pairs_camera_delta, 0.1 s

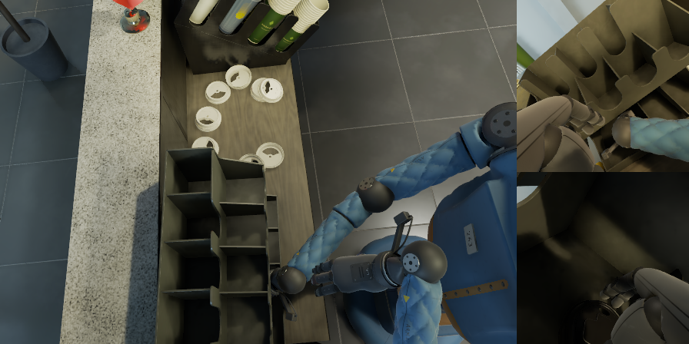R -14 361 1165, 3 38 93, -100 4 2, 96, tips 16 -14 121, 29 103 124, 6 104 124, -17 97 121. L 184 218 850, 7 37 93, 99 -11 -4, 96, tips 17 13 122, 29 -106 123, 6 -107 125, -18 -107 121. Camera 1230, -7 -37 -93

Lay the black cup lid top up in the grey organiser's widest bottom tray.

R: position x=+0 y=+0 z=+0 thumb thumb_x=+0 thumb_y=-1 thumb_z=+0 index index_x=+1 index_y=+3 index_z=-1 middle middle_x=+0 middle_y=+3 middle_z=+0 ring ring_x=-1 ring_y=+8 ring_z=+0 | L: position x=+0 y=+0 z=+0
